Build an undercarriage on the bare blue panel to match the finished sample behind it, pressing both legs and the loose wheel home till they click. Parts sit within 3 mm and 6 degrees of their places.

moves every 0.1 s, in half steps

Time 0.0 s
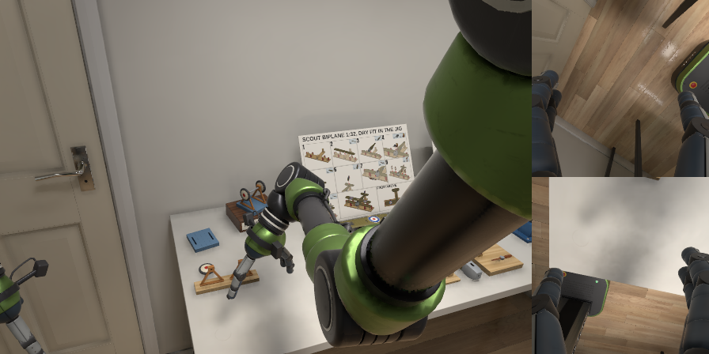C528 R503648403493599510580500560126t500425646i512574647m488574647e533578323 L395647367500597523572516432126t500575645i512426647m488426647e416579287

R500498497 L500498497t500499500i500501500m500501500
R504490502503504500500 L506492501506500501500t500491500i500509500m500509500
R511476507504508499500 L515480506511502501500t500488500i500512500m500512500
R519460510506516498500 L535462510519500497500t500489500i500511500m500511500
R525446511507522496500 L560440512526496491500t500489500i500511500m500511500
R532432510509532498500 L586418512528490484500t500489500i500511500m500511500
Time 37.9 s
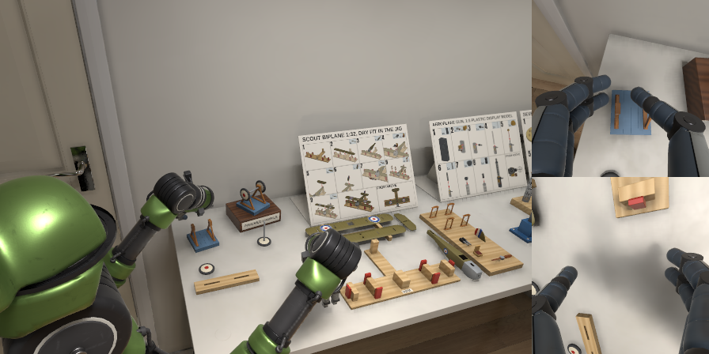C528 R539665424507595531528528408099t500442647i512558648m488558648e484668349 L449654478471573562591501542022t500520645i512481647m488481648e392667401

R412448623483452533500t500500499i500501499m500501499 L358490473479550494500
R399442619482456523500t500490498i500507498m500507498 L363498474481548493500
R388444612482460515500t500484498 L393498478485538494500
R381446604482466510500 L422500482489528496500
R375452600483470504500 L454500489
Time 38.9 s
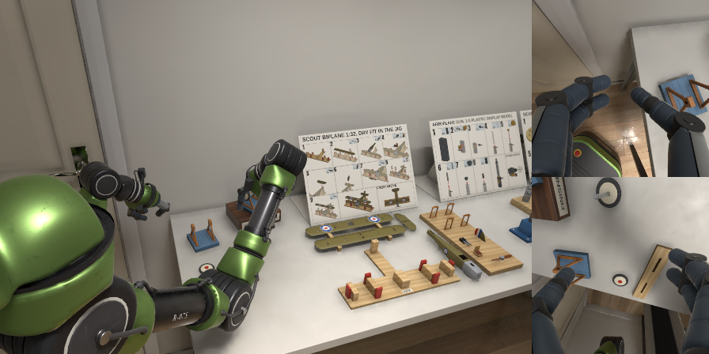C528 R493648464483598502562513422103t500439645i512560646m488560646e481645387 L423653473494582557599500511022t500520645i512481647m488481647e372675399

R350506573488502489500
R354522572490510488500
R371542564493518488500
R394556557494524490500
R427560543498524491500
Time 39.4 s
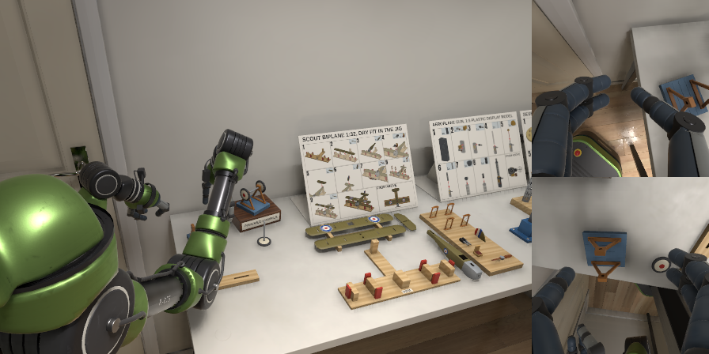C528 R467653478490599495557502418103t500439645i512560646m488560646e465643394 L423653473494582557599500511022t500520645i512481647m488481647e372675399

R455554530499522493500
R477536516
hold
R497506500502504499500
R499500498
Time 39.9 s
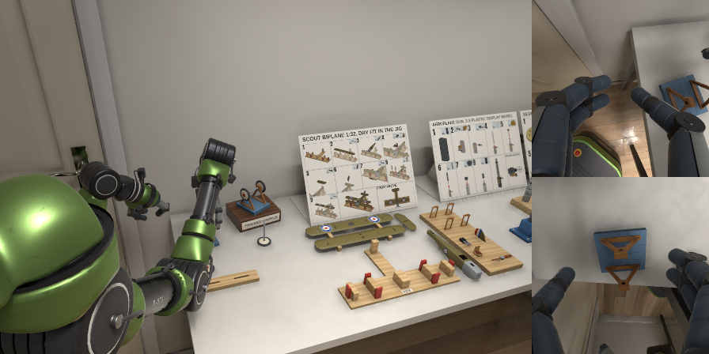C528 R461660482492600495549500413103t500439645i512560646m488560646e460645394 L423653473494582557599500511022t500520645i512481647m488481647e372675399

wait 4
R500498497
R503498497 L500500497
hold
hold
L500498497
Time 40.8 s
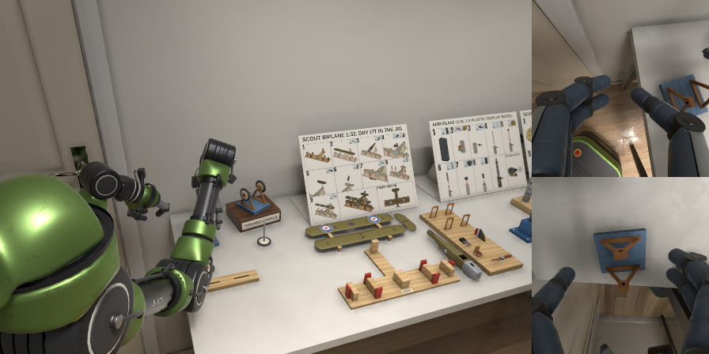C528 R461660482492600496548500412103t500439645i512560646m488560646e461645394 L423654473494582557599500511022t500520645i512481647m488481647e372675398

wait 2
Lt500503501i500497501m500497501
Lt500516504i500484504m500484504
Lt500535505i500467504m500470504
Lt500545501i500453500m500454500
Lt500540496i500462497m500463497
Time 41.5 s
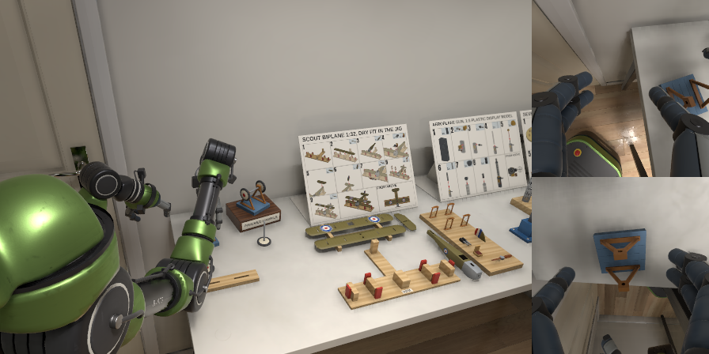C528 R461660482492600496548500412103t500439645i512560646m488560646e461645394 L423653473494582557599500511080t500550651i512453651m488454651e372675399

Li500473495m500473495
Lm500487497
Li500494498
hold
R499506498 Lt500501500m500499500
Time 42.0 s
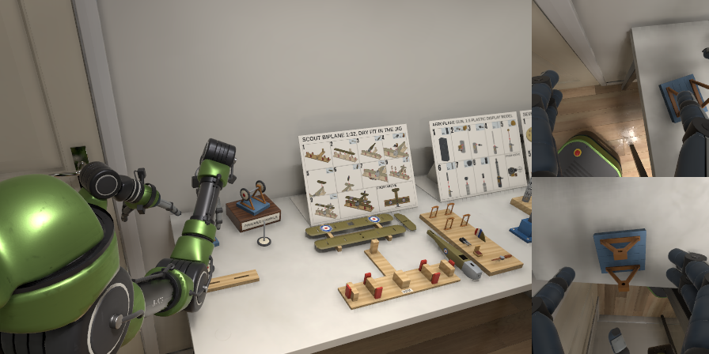C528 R461660482492600496548500412103t500439645i512560646m488560646e461645394 L423653473494582557599500511126t500574646i512426647m488426647e372675399

R500520497
R499540496
R500558497
R500568497
R500572497
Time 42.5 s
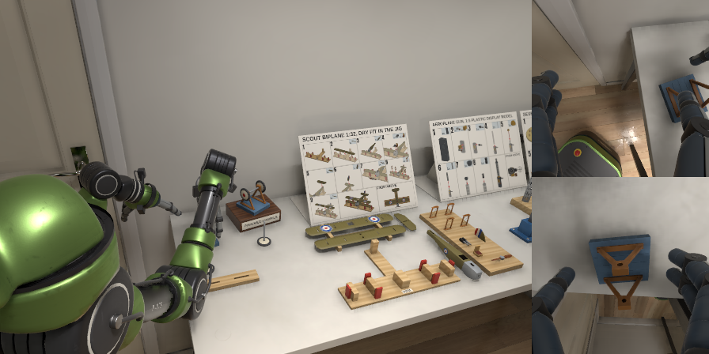C528 R461670482492600495548500412103t500439645i512560646m488560646e460648392 L423653473494582557599500511126t500575646i512426646m488426647e372675399

R500566497
R500556497
R500540497
R499524498
hold
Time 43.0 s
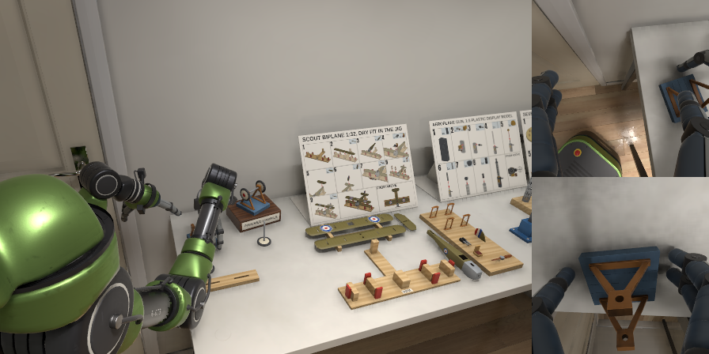C528 R461679482492600496548500412103t500439645i512560646m488560646e460651389 L423653473494582557599500511126t500575646i512426646m488426647e372675399

R499502498
Rt500508500i500491500m500491500
Rt500512500i500487500m500487500
Rt500512500i500487500m500487500
Rt500507500i500496500m500496500
